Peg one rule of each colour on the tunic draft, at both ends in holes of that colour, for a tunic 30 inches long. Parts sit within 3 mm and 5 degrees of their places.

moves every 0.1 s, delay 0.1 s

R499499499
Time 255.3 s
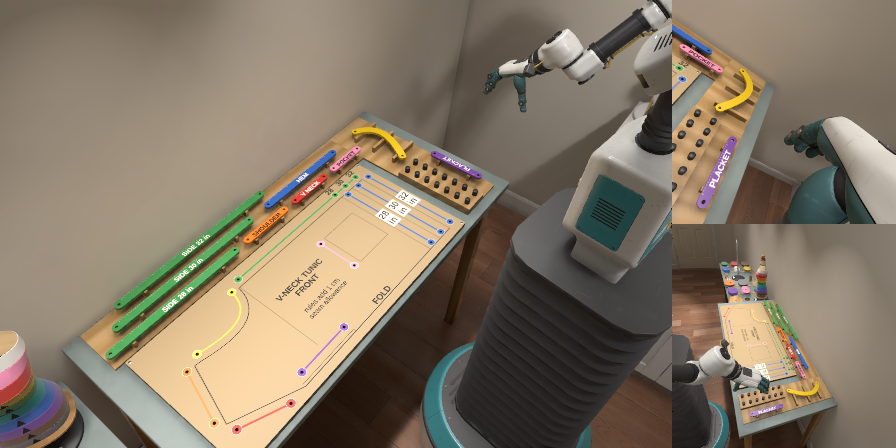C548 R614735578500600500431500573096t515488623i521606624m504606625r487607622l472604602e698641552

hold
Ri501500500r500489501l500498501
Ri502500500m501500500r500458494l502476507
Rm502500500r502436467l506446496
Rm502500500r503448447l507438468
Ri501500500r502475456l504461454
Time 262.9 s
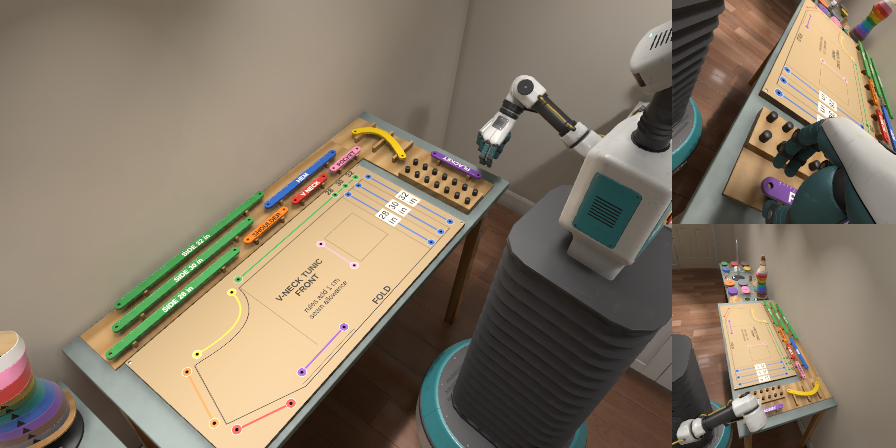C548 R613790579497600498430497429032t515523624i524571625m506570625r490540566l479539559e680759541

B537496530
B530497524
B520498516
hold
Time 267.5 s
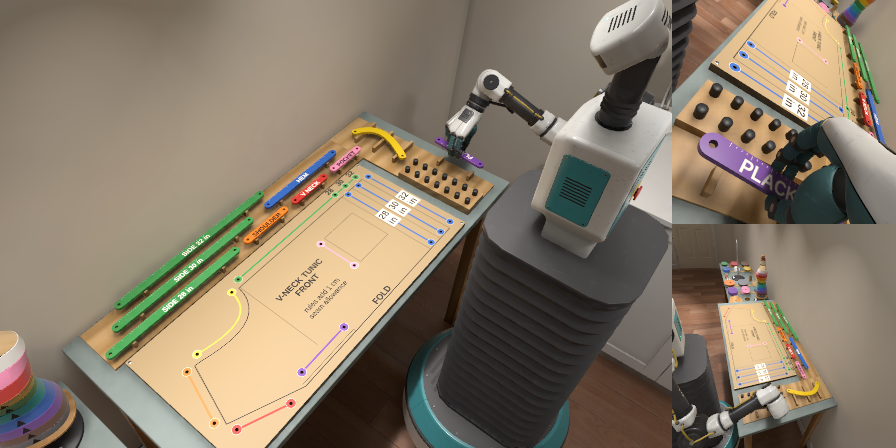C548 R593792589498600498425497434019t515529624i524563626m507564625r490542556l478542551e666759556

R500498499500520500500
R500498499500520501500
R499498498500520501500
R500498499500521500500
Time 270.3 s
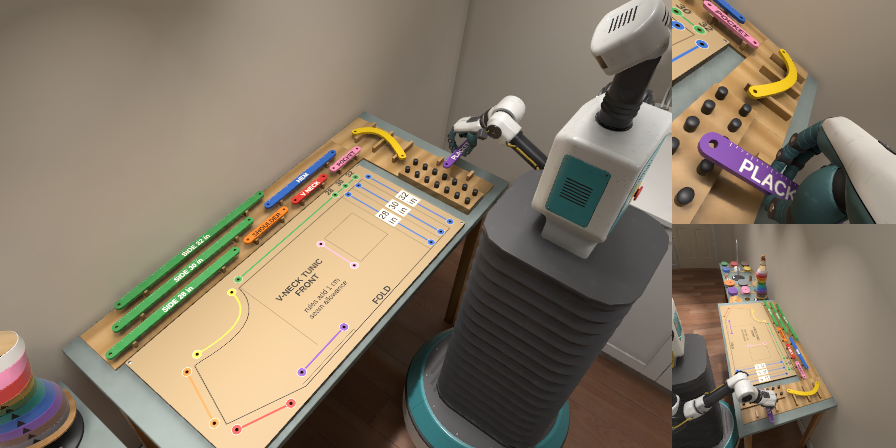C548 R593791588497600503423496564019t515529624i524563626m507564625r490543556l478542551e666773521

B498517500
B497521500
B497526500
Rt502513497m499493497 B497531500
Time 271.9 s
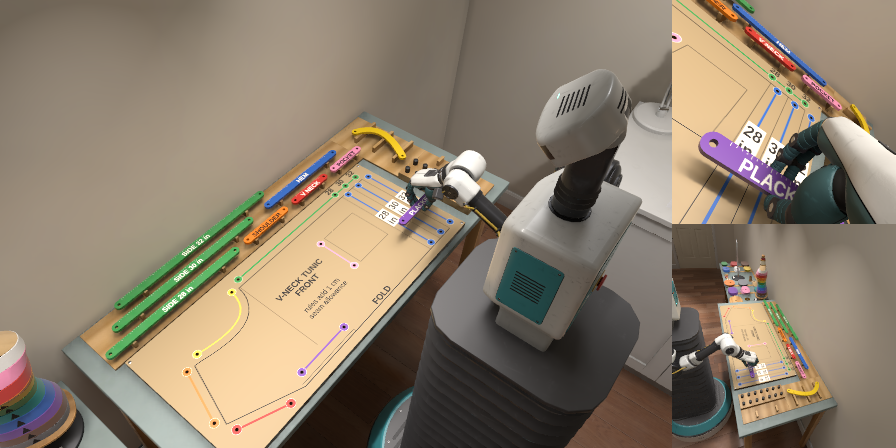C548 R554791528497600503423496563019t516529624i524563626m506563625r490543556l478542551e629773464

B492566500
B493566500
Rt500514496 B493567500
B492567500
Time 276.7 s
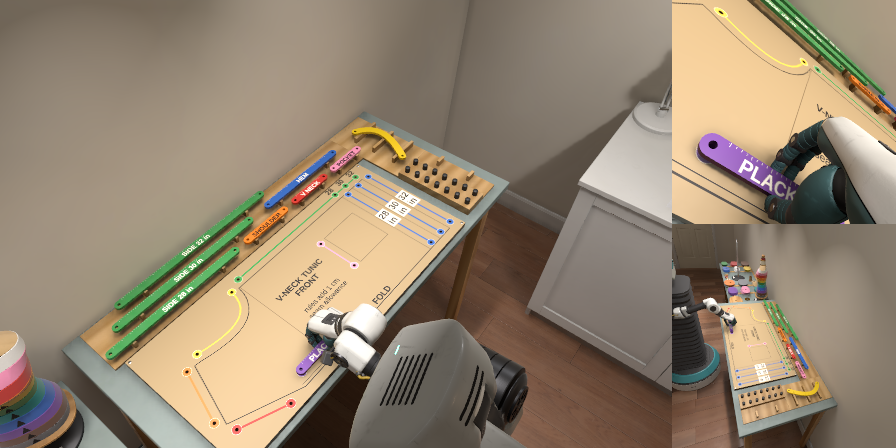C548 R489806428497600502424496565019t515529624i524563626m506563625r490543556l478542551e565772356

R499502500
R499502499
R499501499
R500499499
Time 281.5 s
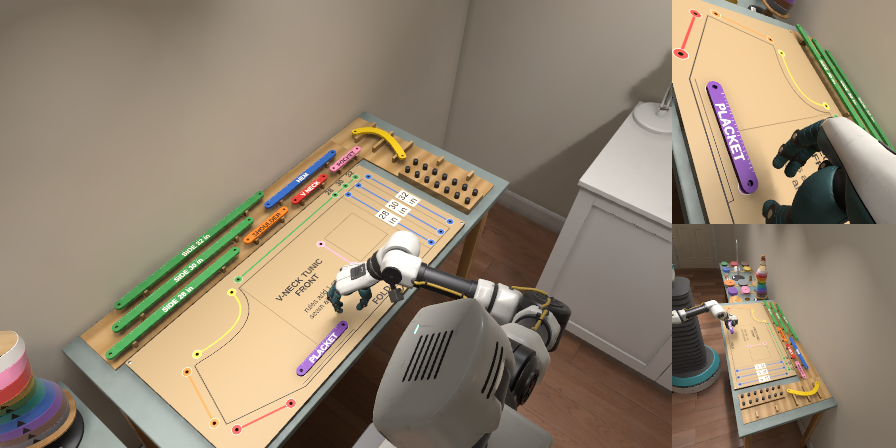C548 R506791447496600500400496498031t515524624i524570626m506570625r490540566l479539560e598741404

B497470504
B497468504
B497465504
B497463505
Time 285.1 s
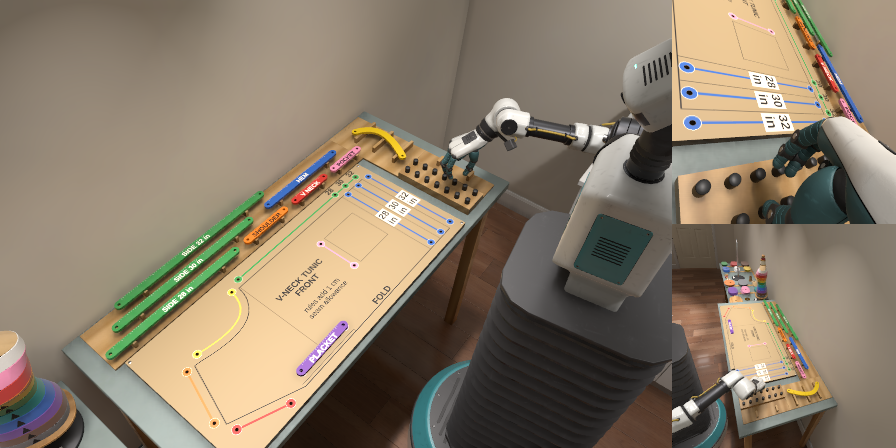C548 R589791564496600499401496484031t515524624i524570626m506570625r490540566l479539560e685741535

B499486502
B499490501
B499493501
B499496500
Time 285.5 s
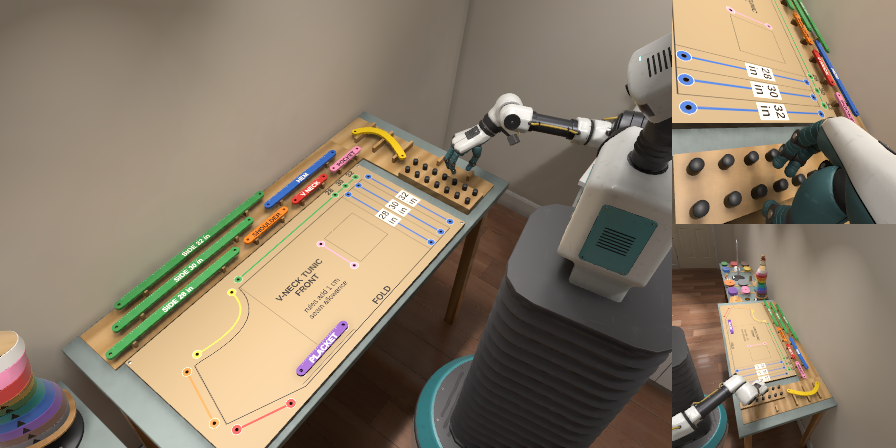C548 R591791569496600499402496483031t515524624i524570626m506570625r490540566l479539560e688741541

hold
hold
hold
hold
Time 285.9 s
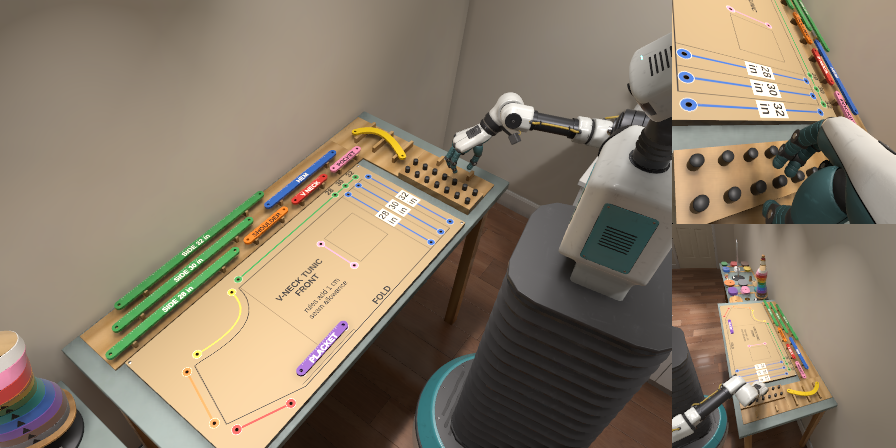C548 R592791570496600499402496483031t515524624i524570626m506570625r490540566l479539560e689741542

hold
R496509500t500504500i500494499m500495500
R493519500500499500500
R491525499t500504500
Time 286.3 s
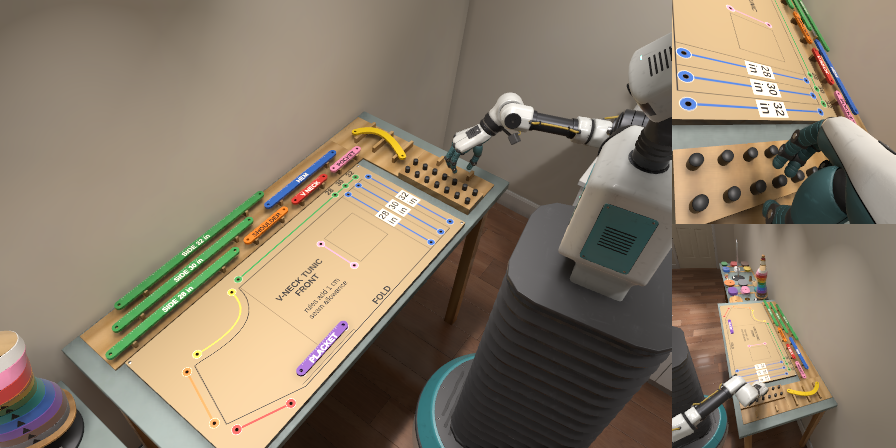C548 R592792570496600499402496483030t515524624i524569626m506569625r490540566l479539560e688742541

R493524499t500503500r500500499
R496521499t500501500r500501500
R498516499t500503499i500499500m500498499r500500499l500500499
R500508499t500499500i500501500m501500500r500500501l501500500
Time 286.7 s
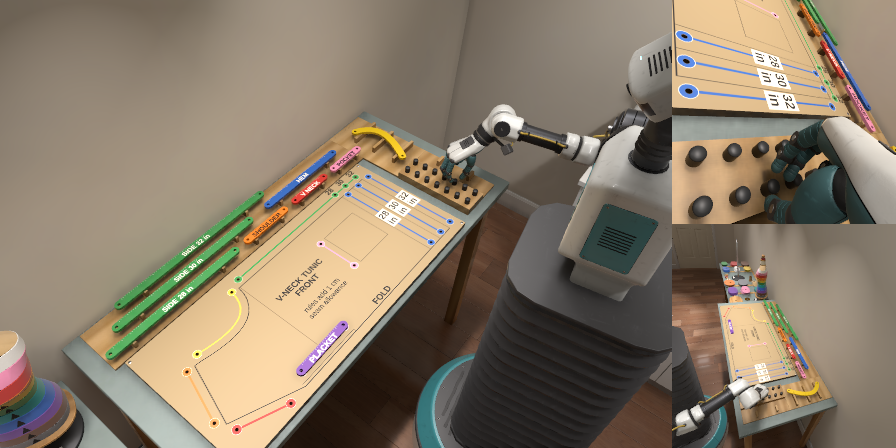C548 R589802570496600499402496482021t515529624i524565625m506565625r490540566l479539560e681752534

R500502499t500499500i500500501
Rt500499501m500501501
hold
hold
Rt500506500i500493500m500494500
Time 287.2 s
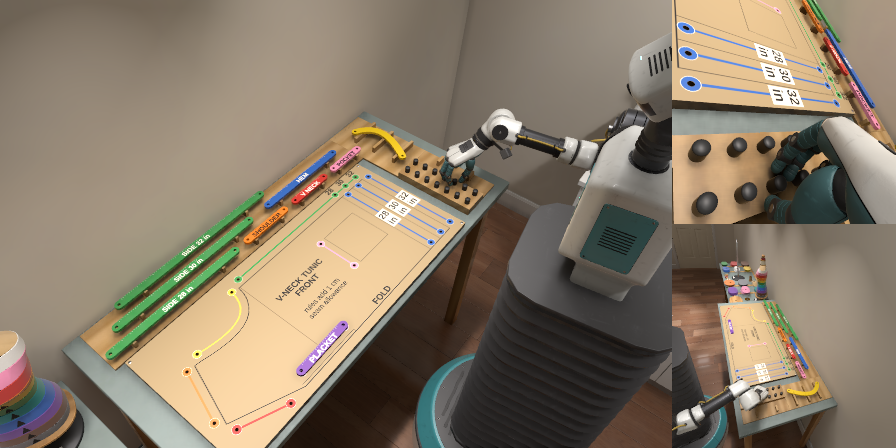C548 R589804570496600499402496482021t515529625i524565626m506565626r490540567l479539560e680754533

hold
Rt500506500i500493500m500494500
Rt500503499i500497499m500498499r500500499
Rt501507498i499496498m500498498r500500498l500500498
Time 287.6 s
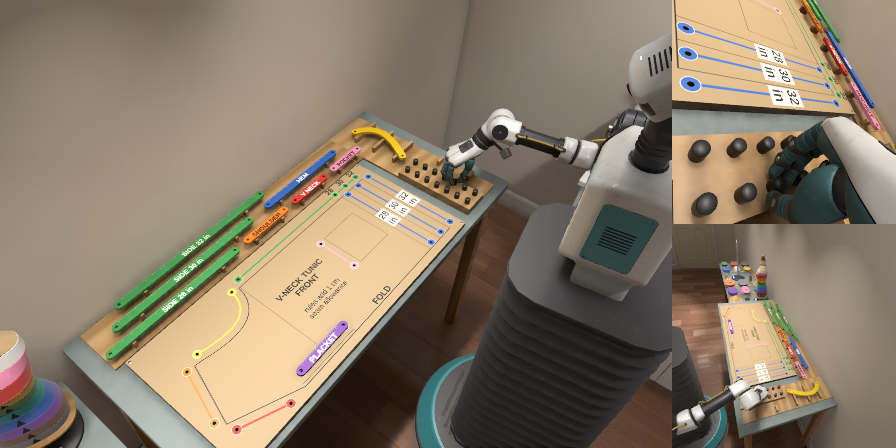C548 R589804570496600499402496482011t515533625i524559626m506559626r490540567l479539560e680754533

Rt501508497i499496498m500497498r500500497l500500497
Rr500500497
Ri499495498r500500497l501500497
Rr500500497
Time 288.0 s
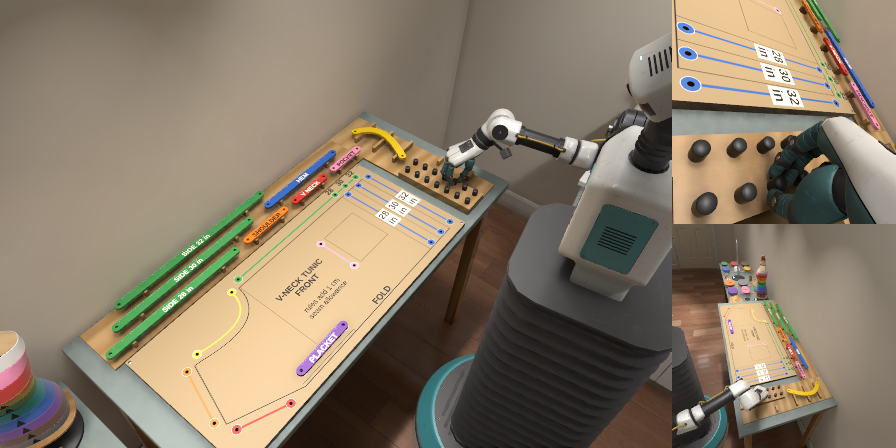C548 R589804570496600499402496482009t515535624i524559626m506558625r490540563l479539557e680754533

Rr500500497l501501498
R499494499r500500497l500500498
R499485499
R499475498r500501497l500500498
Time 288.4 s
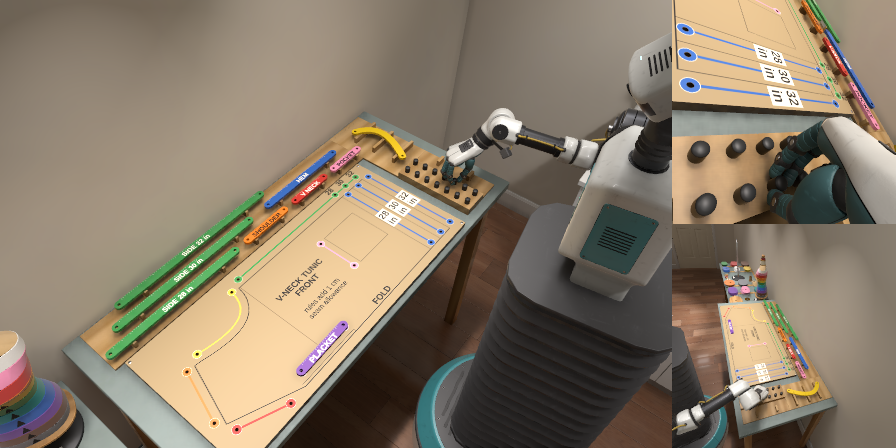C548 R589803570496600499402496482009t515535624i524558625m506558625r490540560l479539554e680753533

R500469497
R497470490500502500500
R494478479500507500500r500501499l500501499
R490488468500513500500
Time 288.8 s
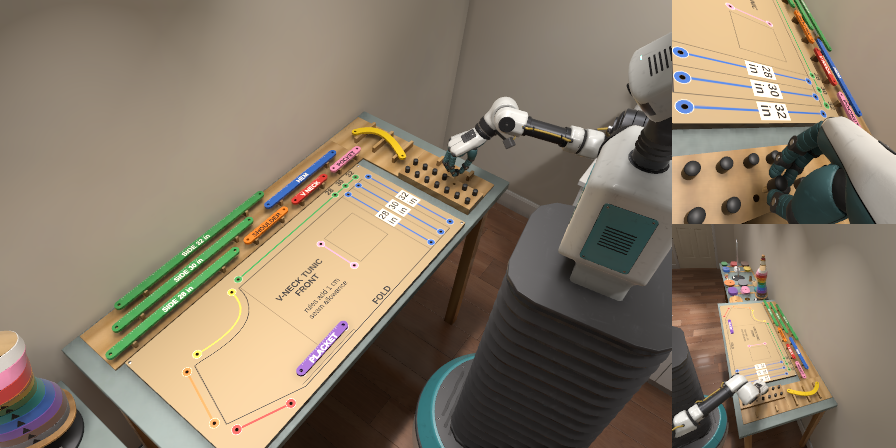C548 R588793568496600499401496484009t515535624i524558625m506558625r490541558l479540553e684748537

R488495462500516500500
R488498461500517500500t501508498r499501499l500501499
R489499464500516500500t501509498i499495499m500497499
R491499471500513499500t502510497i499494498l500501499
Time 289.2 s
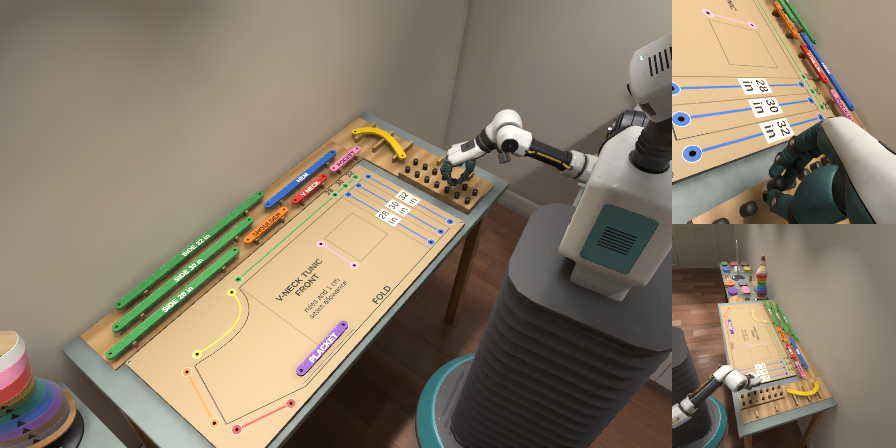C548 R584791553496600500400496506009t515535624i524558625m506558625r490542557l478541551e682759524

R493499478500510499500r500501499
R495499487500506500500t502510497i499493498m499495499
R498499494t501507498i499495499m500497499
hold
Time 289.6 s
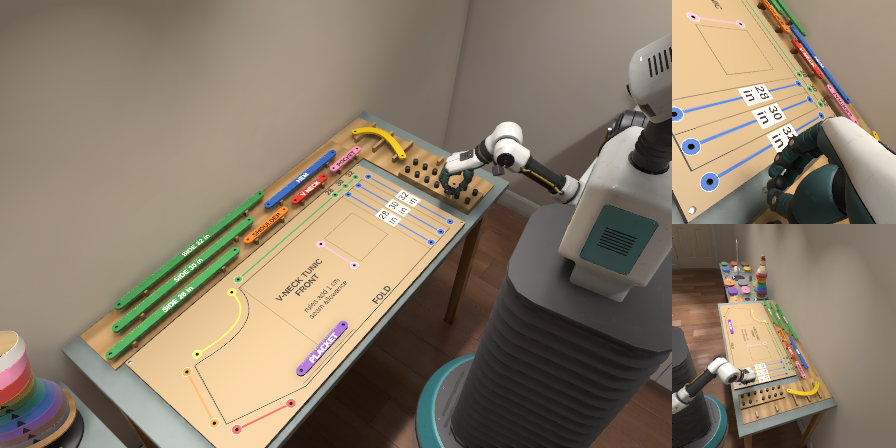C548 R582791546496600500402496518008t515535624i524558626m506558625r490543556l478542551e673769506

Ri498494498m500498499
hold
hold
B502503505
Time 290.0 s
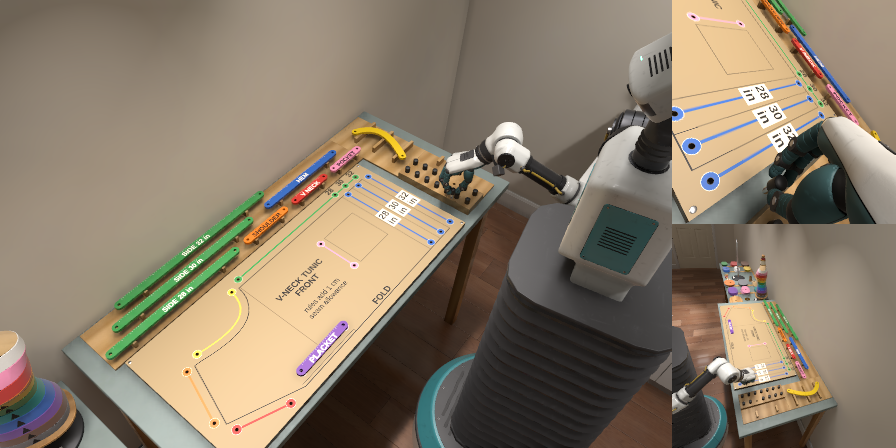C548 R582791546496600500402496518008t515535624i524558626m506558625r490543556l478542551e673769506

B505507515
B509513527
B512518537
B515523546
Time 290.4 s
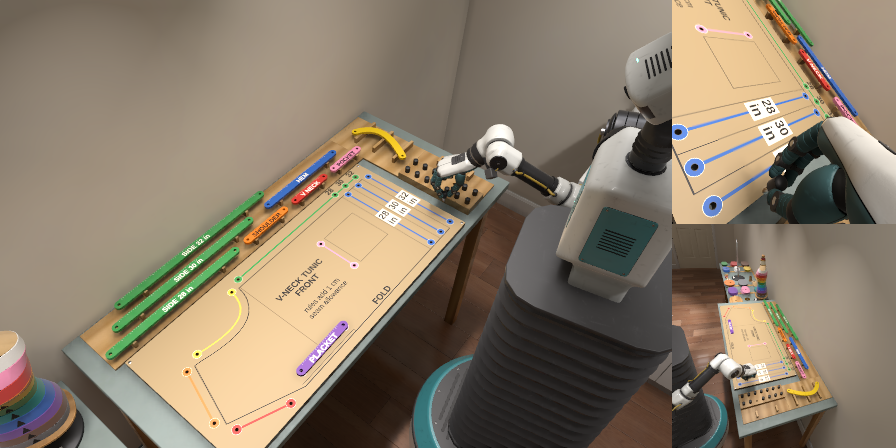C548 R573791541496600500401496512008t515535624i524558626m506558625r490543556l478542551e667769506

R497499499501500499500 B517527555
B520532563
B521535570
R499499498 B523537575
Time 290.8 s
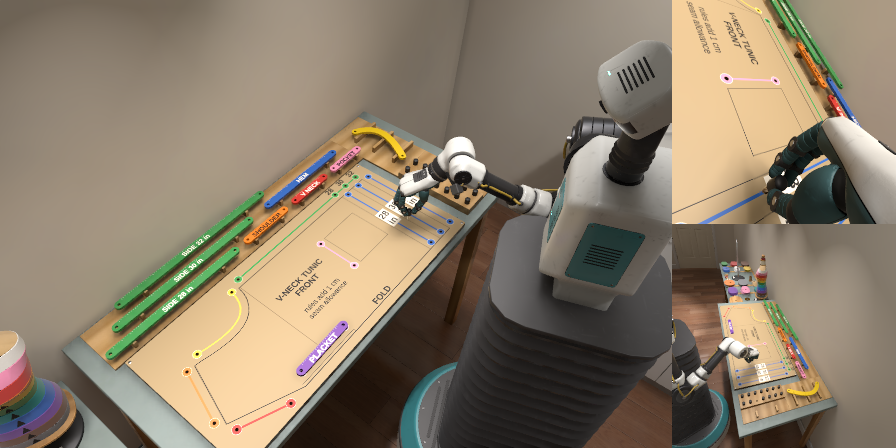C548 R545791522496600500400496496008t515535624i524558626m506558625r490543556l478542551e645770503

B524540580
B524541580
B524541582
B524540581
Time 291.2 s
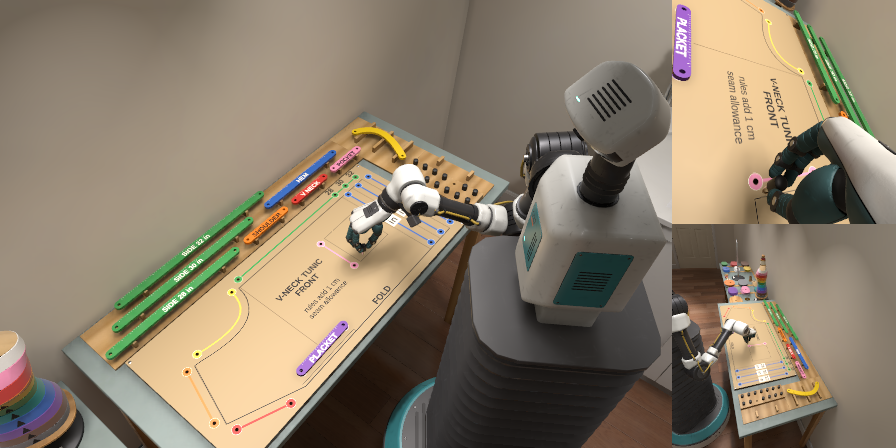C548 R512791489497600499404497473008t515535624i524558626m506558625r490543556l478542551e615770493

B524540580
B523538575
B521535570
B519531563
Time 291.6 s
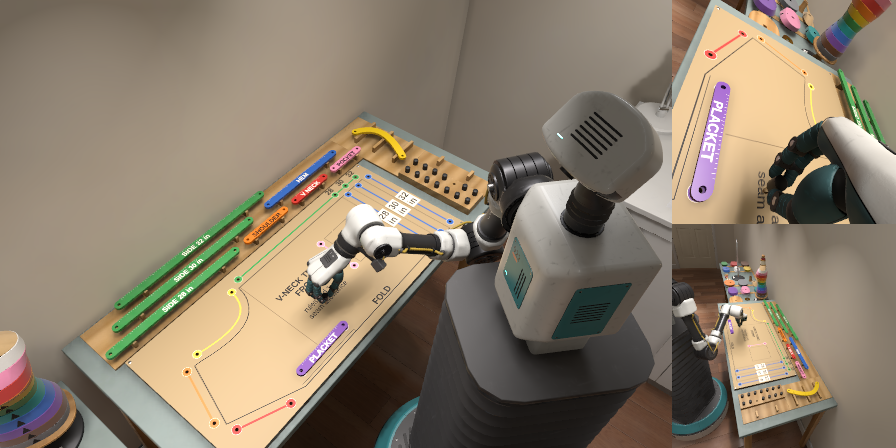C548 R489791449497600499413497451008t515535624i524558626m506558625r490543556l478542551e587770477

B517527555
B515522546
B512517536
B508512525
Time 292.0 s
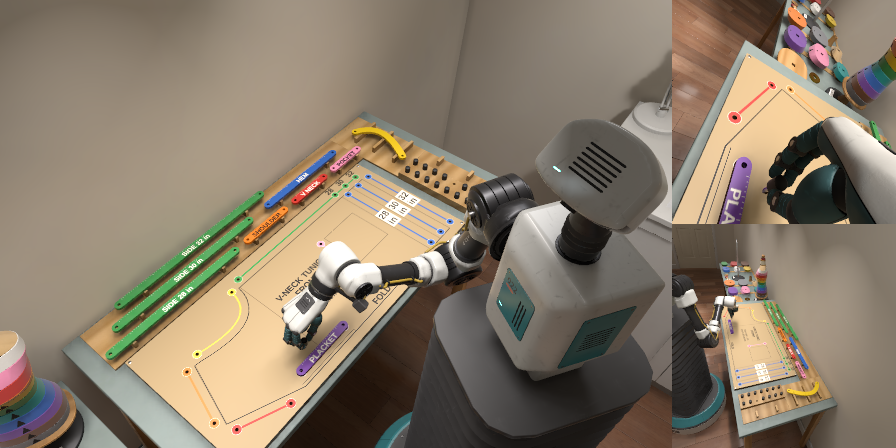C548 R478791420497600498421497438008t515535624i524558626m506558625r490543556l478542551e570769463

B505508515
hold
hold
hold
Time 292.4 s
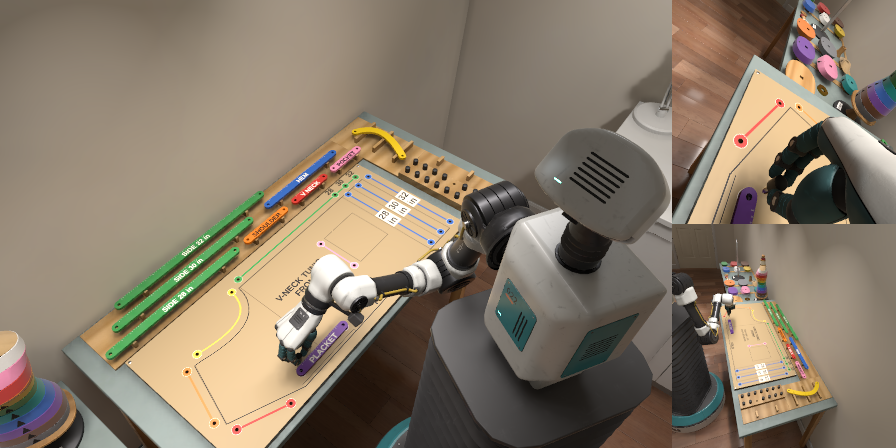C548 R476791413497600498424497435008t515535624i524558626m506558625r490543556l478542551e565769457

hold
hold
hold
R501503497
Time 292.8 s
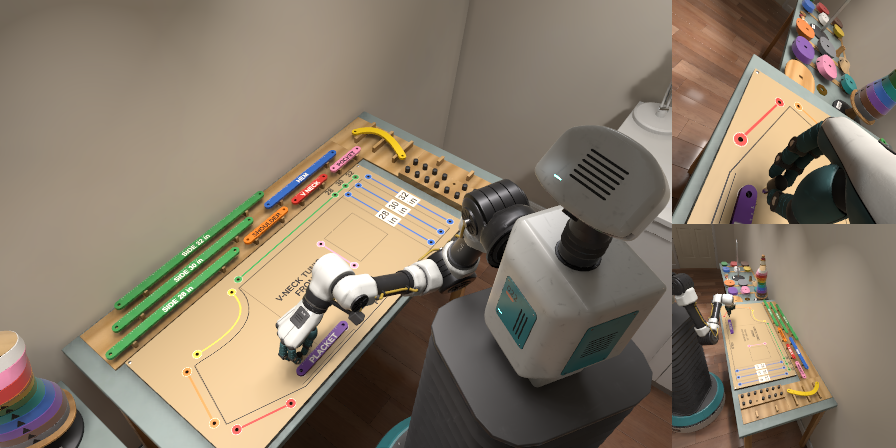C548 R477791413497600498424497436008t515535624i524558626m506558625r490543556l478542551e565769457

R501507497
R502509497
R502507497
R501504498500499500500
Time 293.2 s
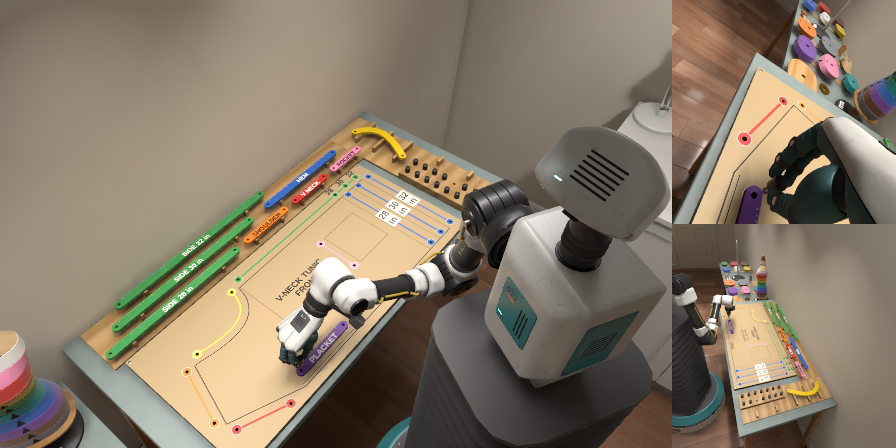C548 R477794412497600498424497436008t515535624i524558626m506558625r490543556l478542551e567770455

hold
hold
hold
R500499499
R500502499
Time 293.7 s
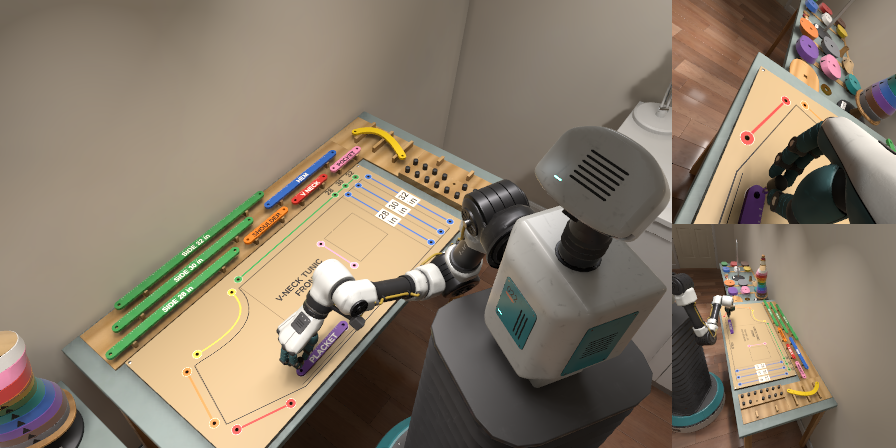C548 R477795412497600498424497435008t515535624i524558626m506558625r490543556l478542551e567770455

R500504499
R500505499
R500504499500501500500
R501504499
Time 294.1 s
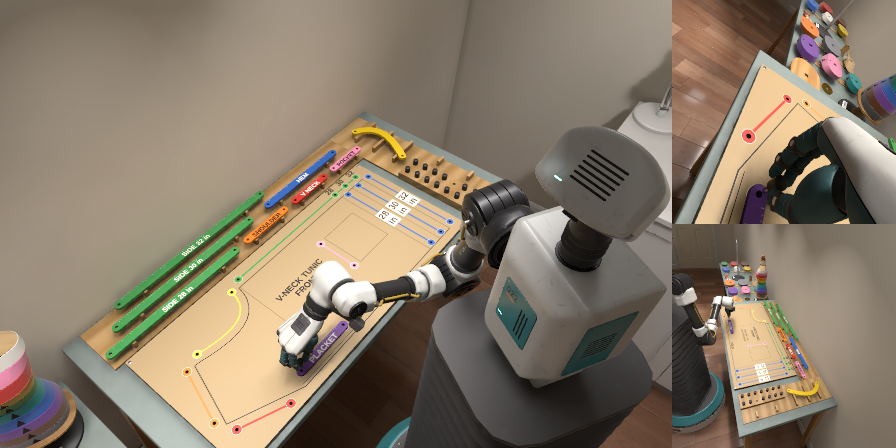C548 R477797412497600498424497435008t515535624i524558626m506558625r490543556l478542551e568770454

R501505499
R500505499
R500505499
R500504499
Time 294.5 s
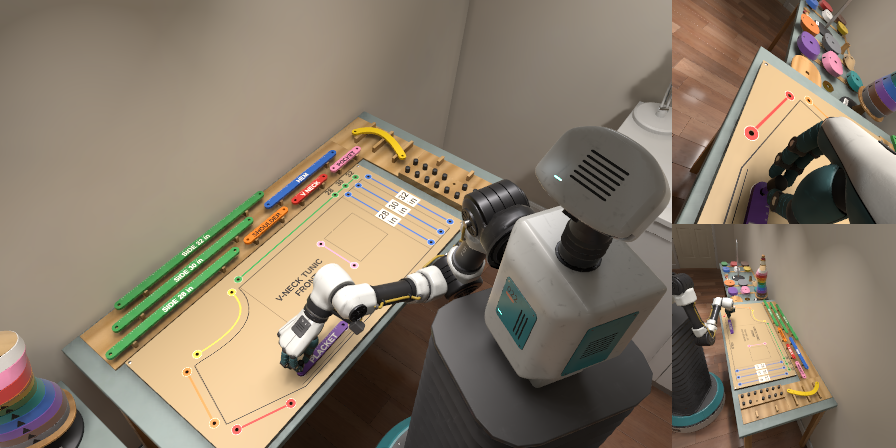C548 R477799412497600498424497435008t515535624i524558626m506558625r490543556l478542551e569771454

R501504499
R501504499
R501505499
R500505499
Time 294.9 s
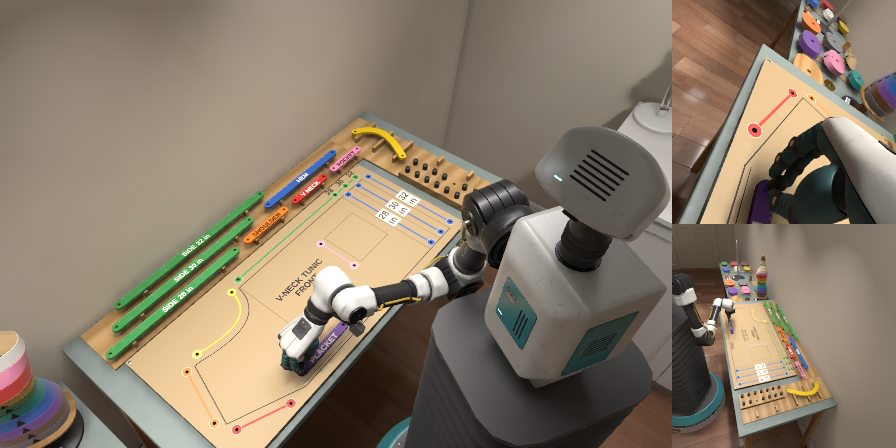C548 R477801412497600498424497435008t515535624i524558626m506558625r490543556l478542551e570771453

R500505499
R500504499
R501504499
R500504499
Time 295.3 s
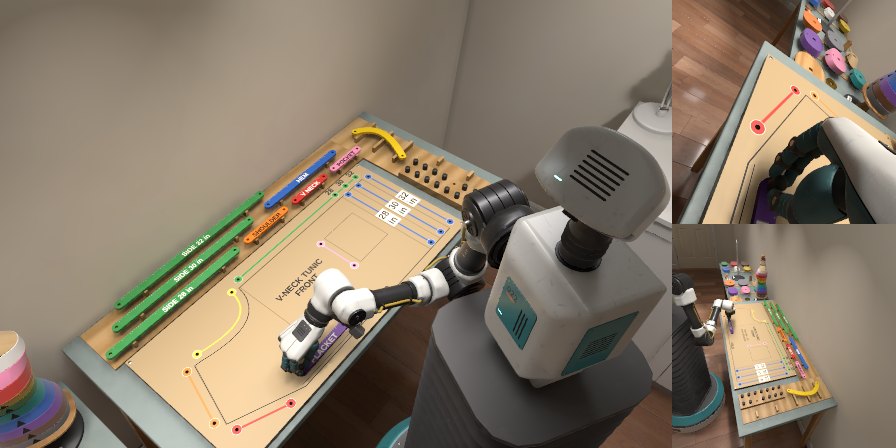C548 R477803412497600498424497435008t515535624i524558626m506558625r490543556l478542551e570771453

R500504499
hold
hold
Rt502505499i499495499m500499500
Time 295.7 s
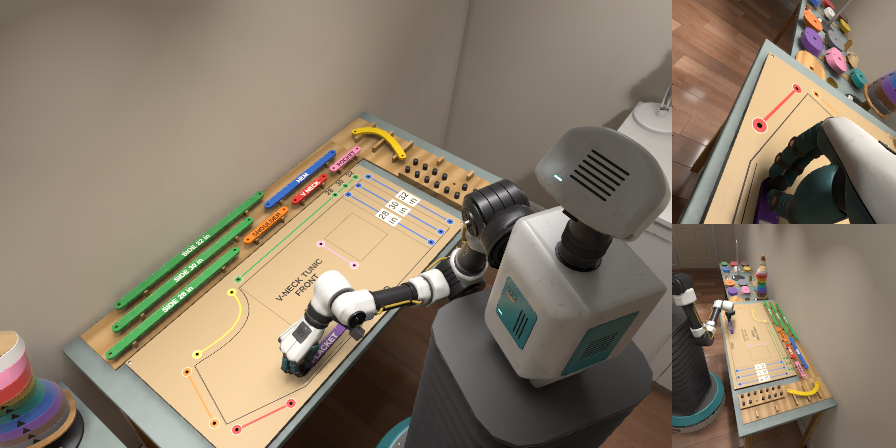C548 R477805412497600498424496435008t515535624i524558626m506558625r490543556l478542551e571771452

Rt501502500i500498500
Rt500499500i500501500m500501500
Rt500497500i500503500m500503500
Rt500495500i500505500m500506500
